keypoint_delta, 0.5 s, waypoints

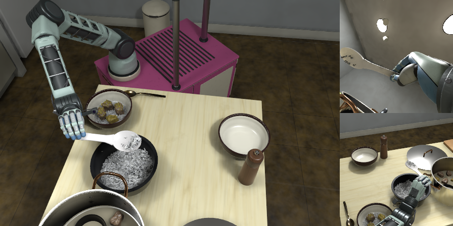R -264 680 452, 41 11 -91, 11 -99 -7, 0, tips 13 32 104, 16 45 105, 3 44 105, -11 42 102, -23 42 92. Camera 913, -2 79 61, 100 2 0

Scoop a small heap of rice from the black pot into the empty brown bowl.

R500500500500500500500500500t502533481i500479488m501490495r502492496l500500500
